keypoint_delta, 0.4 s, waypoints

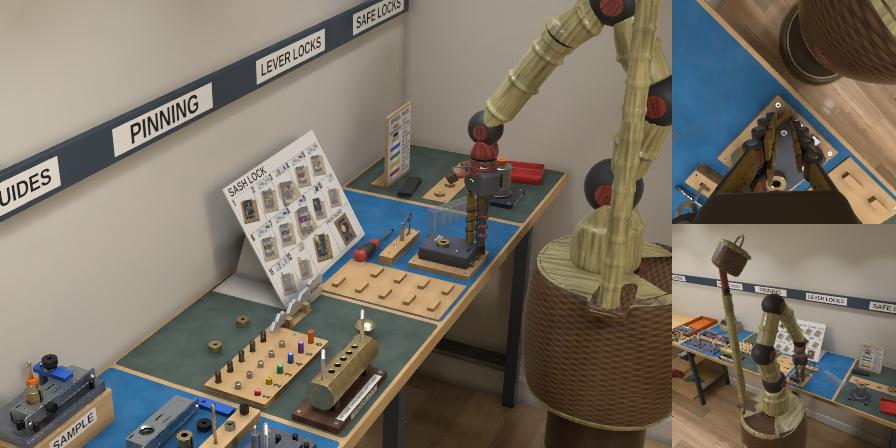R 343 1071 2180, 0 100 0, 32 0 -95, 17. Base. Camera 1137, 0 43 90, 100 0 0

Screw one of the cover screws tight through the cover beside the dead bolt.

R495499504477501474525500526 B500500500
